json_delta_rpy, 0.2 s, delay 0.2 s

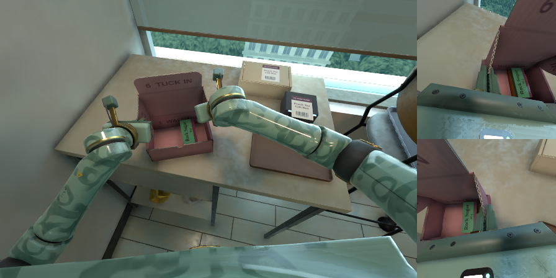R 530 -35 146, 67 16 -72, 28 -96 4, 2. L 500 179 141, 83 -3 -56, -6 -100 -3, 2. Base. Camera 113 -5 582, 57 -4 -82, -7 -100 0

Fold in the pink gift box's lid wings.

{"right": {"position": {"x": -9.4, "y": 0.9, "z": -15.5}, "rotation": {"roll": 2.0, "pitch": -10.0, "yaw": -2.9}, "grip": 0.00}, "left": {"position": {"x": -7.6, "y": -2.5, "z": -15.1}, "rotation": {"roll": 0.3, "pitch": -10.0, "yaw": 2.9}, "grip": 0.00}}
